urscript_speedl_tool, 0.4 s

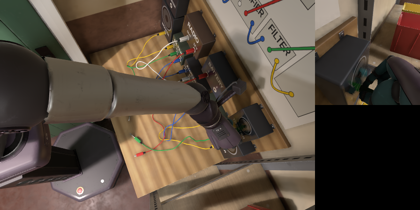R 258 605 112, 47 85 25, 45 1 -89, 1, tips 15 36 124, 16 59 126, 7 45 63, -10 43 56, -22 42 51. Base. Camera 892, 4 95 30, 100 -4 0

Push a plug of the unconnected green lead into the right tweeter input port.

speedl(in_tool([0.001, 0.000, 0.001, -0.01, 0.01, -0.01]), a=5)
rq_move(223)
set_thumb([-0.004, -0.033, 0.004])
set_index([-0.005, 0.034, 0.002])
set_middle([0.000, -0.004, 0.009])
set_ring([0.001, -0.003, 0.008])
set_little([0.000, -0.004, 0.006])
set_base([0.000, 0.000, 0.000])
